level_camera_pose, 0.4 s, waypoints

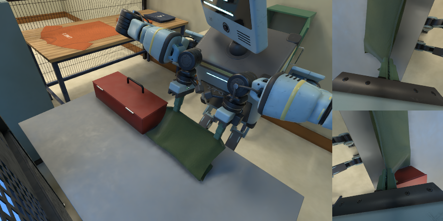R 78 490 581, -13 98 -14, -68 -19 -71, 2. L 221 491 442, -13 98 -13, 68 18 71, 2. Base. Camera 610, 4 66 75, 100 -7 0
R519622395487598486432481429002 L555623361487598487568518571002 B500500500

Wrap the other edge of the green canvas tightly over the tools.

R527639403495600495431493428000 L563639368496600496569506572000
